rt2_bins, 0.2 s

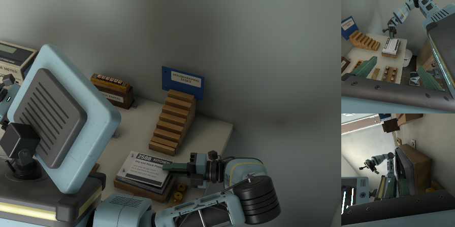R 417 -288 70, -7 99 -10, -1 -10 -100, 10. L 365 61 255, -2 -84 -54, -98 11 -14, 110. Base. Camera -530 -492 1295, 69 14 -71, 20 -98 0

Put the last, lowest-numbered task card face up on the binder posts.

0 128 128 128 128 128 128 226 128 128 128 128 128 128 0 128 128 128
